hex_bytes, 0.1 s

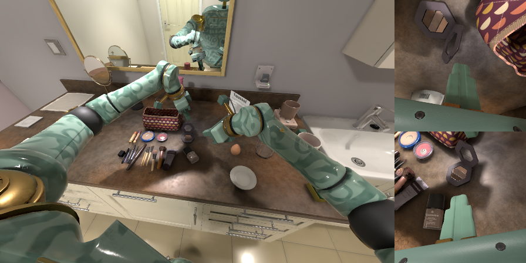R 36 368 373, -54 70 48, 67 1 75, 0. L -42 387 494, 30 95 9, -33 1 94, 0. Camera 472, 0 69 72, 100 0 0

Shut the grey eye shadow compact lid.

8167E78CF7F17F97FDFFF81680584C800800800FF6
